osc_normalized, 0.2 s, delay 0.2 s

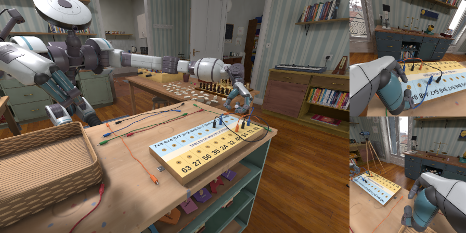R 762 -307 242, 0 48 -88, 100 -1 0, 11, tips 24 36 133, 26 81 135, 8 54 93. L 1003 290 64, -23 -61 -76, -94 33 2, 11, tips 24 -36 133, 26 -81 135, 9 -54 93. Camera 1193 -467 372, -53 74 -41, 82 58 -2

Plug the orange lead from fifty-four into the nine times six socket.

[0.000, 0.000, 0.000, 0.000, 0.000, 0.000, 0.82, 0.000, 0.000, 0.000, 0.000, 0.000, 0.000, 0.000, 0.000, 0.000, -0.026, 0.013, -0.003, 0.008, -0.001, -0.024, 0.81, 0.000, 0.000, 0.000, 0.000, 0.000, 0.000, 0.000, 0.000, 0.000]
